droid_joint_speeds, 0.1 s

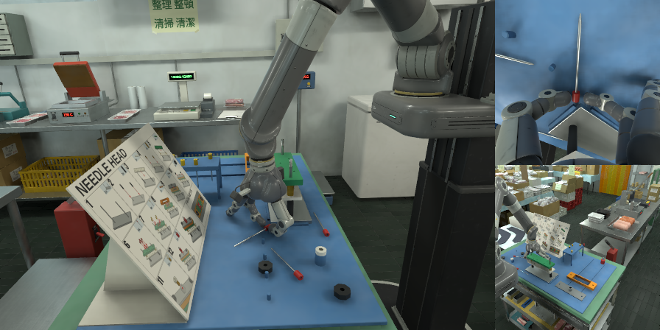R joints -43 53 -22 108 -140 -35 -120, 502 193 15, -6 -7 -100, 64 -76 2, 20, tips 0 -23 158, 30 121 160, 0 20 160, -30 124 157. Torso joints 885. Base. Camera 541 902 458, 1 -94 -35, -100 0 -3

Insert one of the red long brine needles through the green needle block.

[0.02, 0.02, 0.01, 0.01, 0.01, 0.03, -0.04, 0.87, 0.000, 0.000, 0.000, 0.000, 0.000, 0.000, 0.000, 0.000, 0.000, 0.000, 0.000, 0.000, 0.000, 0.000, 0.000, 0.00]
